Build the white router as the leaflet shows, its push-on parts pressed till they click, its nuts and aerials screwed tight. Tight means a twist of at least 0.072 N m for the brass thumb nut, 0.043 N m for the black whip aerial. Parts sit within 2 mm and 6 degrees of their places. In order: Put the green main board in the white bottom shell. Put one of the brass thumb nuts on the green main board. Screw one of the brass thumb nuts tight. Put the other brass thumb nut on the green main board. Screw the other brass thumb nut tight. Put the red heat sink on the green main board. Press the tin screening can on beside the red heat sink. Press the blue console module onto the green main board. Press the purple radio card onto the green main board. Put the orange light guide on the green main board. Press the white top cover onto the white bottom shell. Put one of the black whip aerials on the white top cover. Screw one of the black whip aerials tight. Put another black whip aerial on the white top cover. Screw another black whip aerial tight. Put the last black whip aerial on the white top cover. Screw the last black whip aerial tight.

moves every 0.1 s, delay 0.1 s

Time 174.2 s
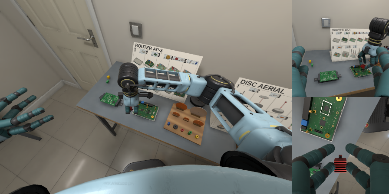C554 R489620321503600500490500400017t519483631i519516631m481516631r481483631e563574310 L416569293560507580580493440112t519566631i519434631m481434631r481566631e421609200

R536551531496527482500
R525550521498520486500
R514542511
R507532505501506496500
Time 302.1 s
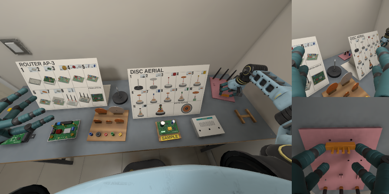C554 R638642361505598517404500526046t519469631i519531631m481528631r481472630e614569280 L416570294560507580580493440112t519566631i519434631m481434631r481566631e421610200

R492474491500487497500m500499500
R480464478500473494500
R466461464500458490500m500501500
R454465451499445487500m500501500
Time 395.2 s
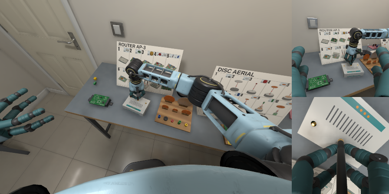C554 R488636351499600504402500482005t518491631i519511631m481506630r481495630e554576309 L416570293560507580580493440112t519566631i519434631m481434631r481566631e421610199

R501500493i497477488
Ri497477488
Ri497477488
Ri497477488
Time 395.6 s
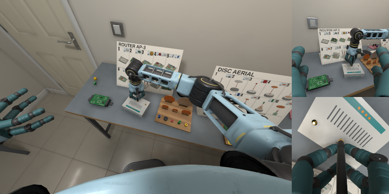C554 R488636349499600504402500482005t518491631i519512631m481506630r481495630e555576309 L416570293560507580580493440112t519566631i519434631m481434631r481566631e421610199

Ri497477488
Ri497477488
Rt501513494i498482491m500484491r500516491
Rt500504499i499494498m500495498r500506498
Rt500499500i500501500m500501500r500499500
R501501499t500497500i500503500m500503500r500497500
Rt500495500i500505500m500505500r500495500
Rt501490499i500510499m500511500r500488500
Rt501492500i500507500r500488501
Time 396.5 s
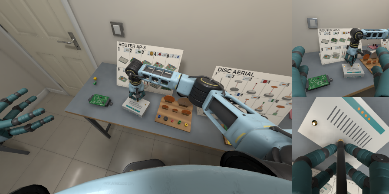C554 R488636349499600503402499482016t518485631i519517631m481511630r481490631e555576309 L416570293560507580580493440112t519566631i519434631m481434631r481566631e421610200

Ri500503500m500508500
Rt500499500r500495500
hold
hold
R501499500
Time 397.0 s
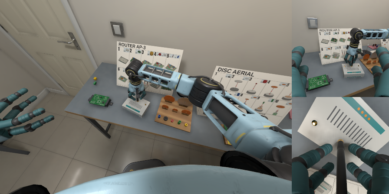C554 R488636349499600503402499482024t519480631i519520631m481519631r481480631e555576309 L416570293560507580580493440112t519566631i519434631m481434631r481566631e421610200

R501495500
R501481500
R501465499
R501443499
R504428499501500500500
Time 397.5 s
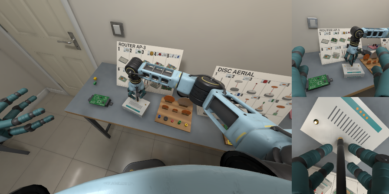C554 R488630349499600504402499483024t519480631i519520631m481519631r481480631e556573310 L416570293560507580580493440112t519566631i519434631m481434631r481566631e421610199

R518423500506499502500
R537426501513497503500t500504500i500496500m500497500r500504500
R558437501522495507500t500503499i500494498m500495499r500506498
R574446501528493509500t500503500i500496500m500497500r500503500
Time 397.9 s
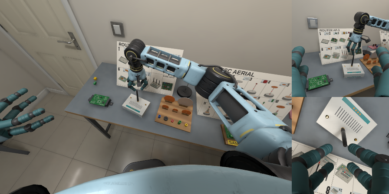C554 R494607350496599511402499481021t519482631i519519631m481518630r481482631e568565312 L416570293560507580580493440112t519566631i519434631m481434631r481566631e422610199

R582454501530492509500t500504499i500493498m500493498r500507498
R585458501528491506500t500501501i500500501m500500501r500500501
R585460501523491499500t500504499i500493498m500493498r500507498
R584461502518492492500t500499501i500501501m500502501r500499501
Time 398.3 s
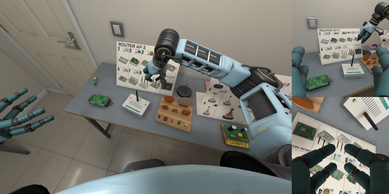C554 R517592352485590540404497472013t519485630i519514630m481514630r481486630e597562301 L416570293560507580580493440112t519566631i519434631m481434631r481566631e421610200

R583461503514494486500i500502501m500502501r500497501
R583460504511495481500
R582461504509497480500i500503501r500497501
R581462504509497480500
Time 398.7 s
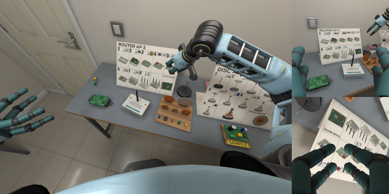C554 R543580353494584553407514466014t519484631i519515631m481515631r481485631e612556288 L416570294560507580580493440112t519566631i519434631m481434631r481566631e421610200

R573466503508498484500
R563470502508498488500
R548477501506499492500
R534483501
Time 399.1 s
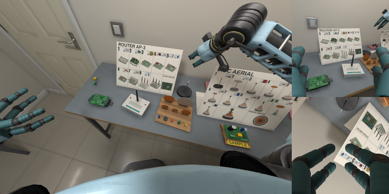C554 R565570354505580560412532465015t519484631i519516631m481515631r481484631e620552276 L416570294560507580580493440112t519566631i519434631m481434631r481566631e421610200

R520490500
R510494500502500499500
hold
R501499499
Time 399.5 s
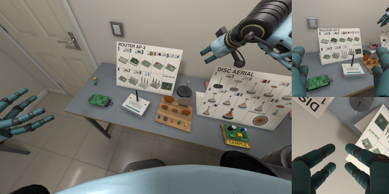C554 R571567355507578563413535466015t519484631i519516631m481515631r481484631e621551273 L416570294560507580580493440112t519566631i519434631m481434631r481566631e421610200

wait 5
R499499498
hold
hold
hold
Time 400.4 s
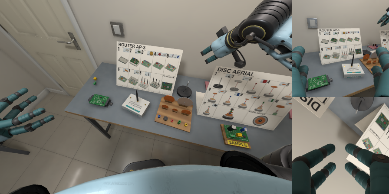C554 R571567355507577563413536466015t519484631i519516631m481515631r481484631e621551273 L416570294560507580580493440112t519566631i519434631m481434631r481566631e421610200

hold
B500496499
B500489498
B500480497
R504501500 B501472496
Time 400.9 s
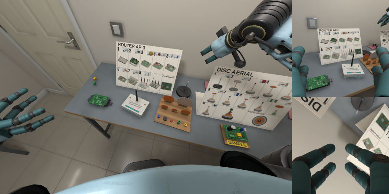C554 R572566355508577563413536466015t519484631i519516631m481515631r481484631e624551273 L416570294560507580580493440112t519566631i519434631m481434631r481566631e423610200

B501464495
B500457494
B500450493
R501499498500500500500 B501445492
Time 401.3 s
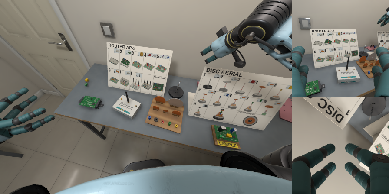C554 R571567355507577563413536466015t519484631i519516631m481515631r481484631e625551273 L416570294560507580580493440112t519566631i519434631m481434631r481566631e424610200

B501440491
B500436491
B500433490
B501431490
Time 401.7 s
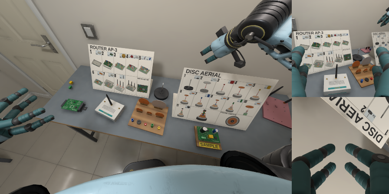C554 R571567355507577563413536466015t519484631i519516631m481515631r481484631e625551273 L416570294560507580580493440112t519566631i519434631m481434631r481566631e425610200

B501430490
B500430490
R500500499 B500432490
B500434490
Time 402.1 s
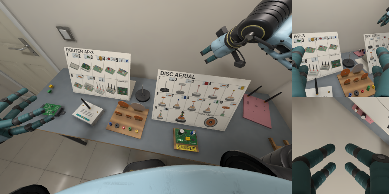C554 R571567355507577563413536466015t519484631i519516631m481515631r481484631e625551273 L416570294560507580580493440112t519566631i519434631m481434631r481566631e424610200

B501438491
B501442491
B501447492
B500453493
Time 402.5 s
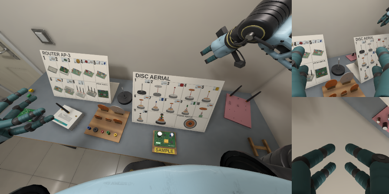C554 R571567355507577563413535466015t519484631i519516631m481515631r481484631e623551273 L416570294560507580580493440112t519566631i519434631m481434631r481566631e423610200

B500460494
B500467495
B500475497
B500483498
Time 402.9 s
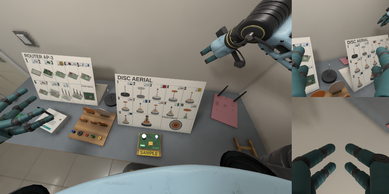C554 R571567355507577563413535466015t519484631i519516631m481515631r481484631e621551273 L416570294560507580580493440112t519566631i519434631m481434631r481566631e421610200

B500491499
hold
hold
hold
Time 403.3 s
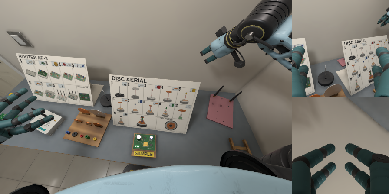C554 R571567355507577563413536466015t519484631i519516631m481515631r481484631e621551273 L416570294560507580580493440112t519566631i519434631m481434631r481566631e420610200

hold
hold
R512508501498501501500
R522518503495503503500
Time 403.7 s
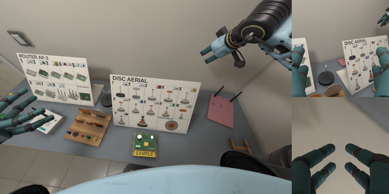C554 R571567355507577563413536466015t519484631i519516631m481515631r481484631e621551273 L416570294560507580580493440112t519566631i519434631m481434631r481566631e421610200

R538531506490506506500
R551541508486509508500
R561549510482512510500
R565553511478514510500
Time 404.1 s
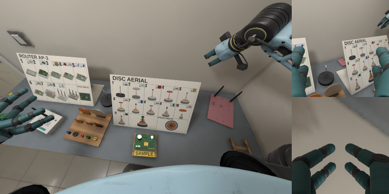C554 R583577357506584554409527468015t519484631i519516631m481515631r481484631e623551268 L416570294560507580580493440112t519566631i519434631m481434631r481566631e421610200

R566554512476516510500
R566555512476517510500
R564555512476517508500
R561555511478516507500
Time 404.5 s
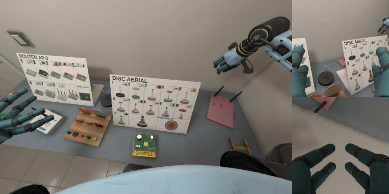C554 R603594360502595530403509479015t519484631i519516631m481515631r481484631e621554272 L416570294560507580580493440112t519566631i519434631m481434631r481566631e421610200

R551553508482513504500
R540549505486510503500
R525540503
R513530501496504500500
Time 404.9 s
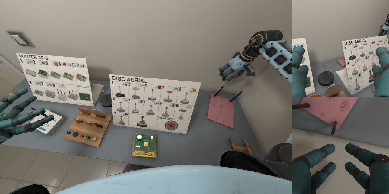C554 R619610363499599511400499492015t519484631i519516631m481515631r481484631e616559281 L416570293560507580580493440112t519566631i519434631m481434631r481566631e421610199

R505518500
R501509499
hold
hold
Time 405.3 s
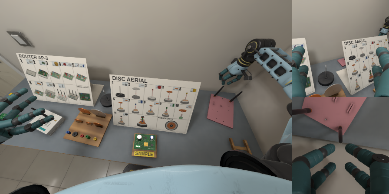C554 R621617363499600508400499494015t519484631i519516631m481515631r481484631e616561282 L416570293560507580580493440112t519566631i519434631m481434631r481566631e421610200

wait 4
R499499499
hold
hold
R498506499
R498513499
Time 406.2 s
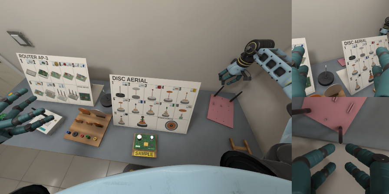C554 R621617363499600509400500495015t519484631i519516631m481515631r481484631e615561282 L416570294560507580580493440112t519566631i519434631m481434631r481566631e421610200

R499517499
R499517498500500499500
hold
R499506498500499499500t500505500i500495500m500496500r500505500
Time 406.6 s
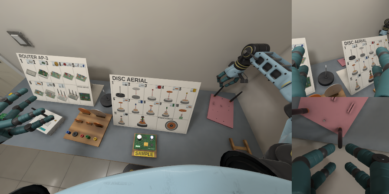C554 R621622363500600508400500494015t519484631i519516631m481515631r481484631e615562282 L416570294560507580580493440112t519566631i519434631m481434631r481566631e421610200

hold
R500500499500500500500t500505500i500495500m500495500r500505500
Rt500505500i500495500m500495500r500505500
R500499500500500500500t500505500i500495500m500495500r500505500
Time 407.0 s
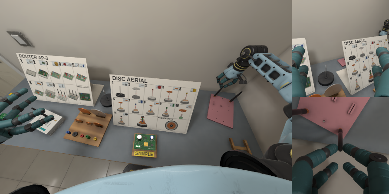C554 R621623363500600508400500494006t519489631i519511631m481511631r481489631e615562282 L416570294560507580580493440112t519566631i519434631m481434631r481566631e421610200

Rt500500499i500499500m500495500r500505500
R499499499500500500500t500499499i500500499m500495500r500505500
Rt500504499i500495498m500498499r500503499
Rt500507499i500493498m500497498r500504498
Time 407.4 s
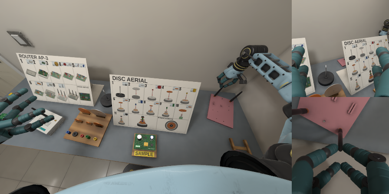C554 R621623363500600508400500494005t519490631i519511631m481507631r481493632e615562282 L416570294560507580580493440112t519566631i519434631m481434631r481566631e421610200

R500496499i500493498
R500494499t500505498
R500490499i500492497r500503498
R499488499
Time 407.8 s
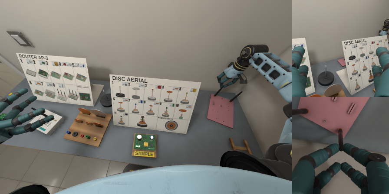C554 R621622363500600508400500494003t519492631i519511632m481507630r481494631e615562282 L416570294560507580580493440112t519566631i519434631m481434631r481566631e421610200

hold
hold
hold
R500498499
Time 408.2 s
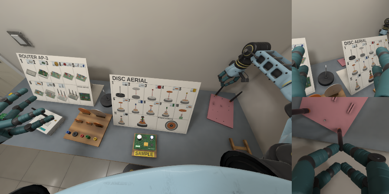C554 R621619363500600508400500494003t519492631i519511632m481507630r481494630e615561282 L416570294560507580580493440112t519566631i519434631m481434631r481566631e421610200

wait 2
R498487495500495500500
R495474490499488500500
R488460477499474499500
R479452464498461499500
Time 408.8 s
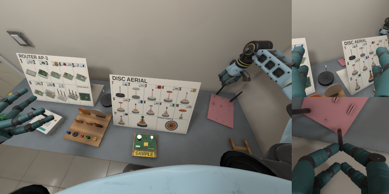C554 R620615362499600508401500488003t519492631i519511632m481507630r481494630e617559280 L416570293560507580580493440112t519566631i519434631m481434631r481566631e421610199

R473451451498447498500
R469454443497438499500
R467459440497432499500
R467463439497430500500
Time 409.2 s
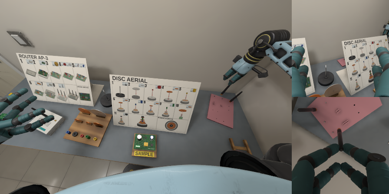C554 R612601348498600506421502438003t519492631i519511632m481507630r481494630e623553268 L416570294560507580580493440112t519566631i519434631m481434631r481566631e421610200

R466465439497429501500
R466465439497429502500
R466464438498431502500e506486464
R466465438498436503500
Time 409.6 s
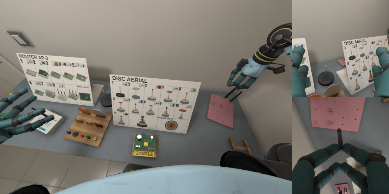C554 R602590330496600502484501401003t519492631i519511632m481507630r481494630e626547255 L416570294560507580580493440112t519566631i519434631m481434631r481566631e421610200

R469468443499446503500
R473473451498458503500
R480479462498470503500
R485485473498480502500
